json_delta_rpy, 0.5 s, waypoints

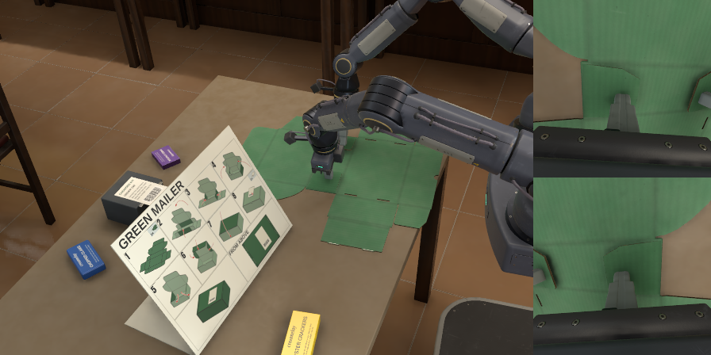R 570 -228 22, 0 26 -97, -1 -97 -26, 0. L 571 -76 22, 0 -26 -97, 0 -97 26, 0. Base. Camera 229 1168 1093, 30 -71 -64, -94 -32 -8

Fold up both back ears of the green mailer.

{"right": {"position": {"x": 0.7, "y": -9.4, "z": 32.0}, "rotation": {"roll": -3.5, "pitch": -0.2, "yaw": 0.0}}, "left": {"position": {"x": 0.3, "y": 8.2, "z": 31.7}, "rotation": {"roll": 3.4, "pitch": 0.1, "yaw": 0.0}}}
